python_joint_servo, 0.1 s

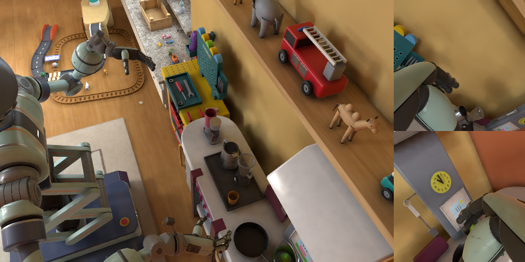R joints -1 77 -2 111 -146 37 -59, 588 -460 286, 70 51 -49, 57 -82 -5, 77, tips 15 1 124, 24 93 126, 6 94 125, -10 40 66. L joints 30 38 6 124 71 -75 83, 524 205 429, 18 -95 -25, -96 -23 17, 96, tips 15 12 123, 21 -106 124, 4 -106 125, -13 -107 122. Torso joints 141. Camera 408 -784 1318, 20 56 -80, 94 -35 0
right.servo_j([-0.010, 1.345, -0.033, 1.945, -2.544, 0.646, -1.021])
right.gripper.move(0.077)
right.move_thumb(0.015, 0.001, 0.124)
right.move_index(0.024, 0.093, 0.126)
right.move_middle(0.006, 0.094, 0.125)
right.move_ring(-0.010, 0.040, 0.066)
left.servo_j([0.522, 0.657, 0.096, 2.169, 1.239, -1.302, 1.453])
left.gripper.move(0.096)
left.move_thumb(0.015, 0.012, 0.123)
left.move_index(0.021, -0.106, 0.124)
left.move_middle(0.004, -0.106, 0.125)
left.move_ring(-0.013, -0.107, 0.122)
torso.move(0.141)

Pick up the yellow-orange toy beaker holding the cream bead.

right.servo_j([0.211, 1.227, -0.260, 1.821, -2.524, 0.594, -1.198])
right.move_index(0.024, 0.093, 0.125)
right.move_ring(-0.010, 0.040, 0.067)
left.servo_j([0.523, 0.657, 0.096, 2.168, 1.240, -1.302, 1.452])
